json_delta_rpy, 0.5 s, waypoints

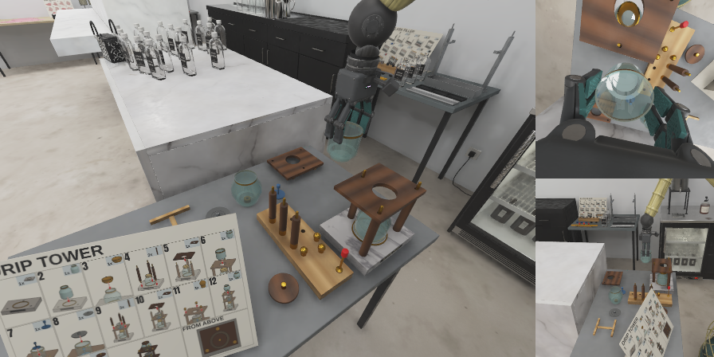R 586 -504 1079, 1 -1 -100, 45 89 -1, 77. Camera 480 78 1382, 39 -67 -64, -87 -50 0

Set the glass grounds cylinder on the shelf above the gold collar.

{"arm": {"position": {"x": -115.6, "y": 25.3, "z": -5.5}, "rotation": {"roll": 0.0, "pitch": 0.7, "yaw": 0.0}, "grip": 0.60}}
